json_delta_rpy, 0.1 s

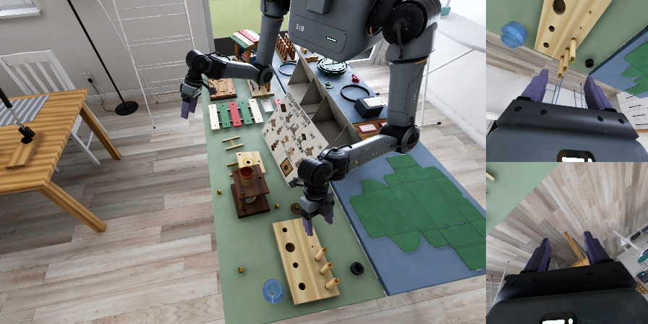R 508 -268 372, 42 -2 -91, 74 58 33, 64. L 442 392 271, 9 41 -91, -98 20 0, 70. Base. Camera 801 475 974, -38 -50 -78, -77 64 -3

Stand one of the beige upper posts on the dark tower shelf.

{"left": {"position": {"x": -0.9, "y": 14.9, "z": -17.5}, "rotation": {"roll": -0.1, "pitch": 0.0, "yaw": 3.9}}}
